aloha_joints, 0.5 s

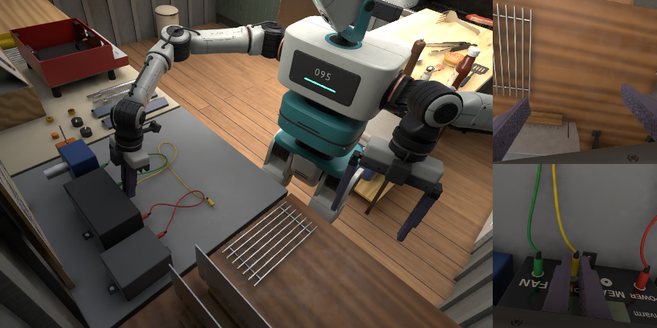R joints 92 37 -104 67 90 -70 39, 629 -289 53, 20 -2 -98, 13 99 0, 11. L joints 141 59 -119 115 -72 89 -120, 424 291 268, 21 4 -98, -17 98 0, 128. Torso joints 382. Base. Camera 895 289 775, -58 -39 -71, -63 77 9
[2.464, 1.034, -2.080, 1.999, -1.253, 1.554, -2.100, 1.00, 1.611, 0.639, -1.819, 1.166, 1.565, -1.214, 0.674, 0.08, 0.382, 0.000, 0.000, 0.000]

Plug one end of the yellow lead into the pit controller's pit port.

[2.459, 1.029, -2.081, 1.992, -1.253, 1.552, -2.102, 1.00, 1.592, 0.590, -1.802, 1.056, 1.577, -1.213, 0.614, 0.00, 0.381, 0.000, 0.000, 0.000]
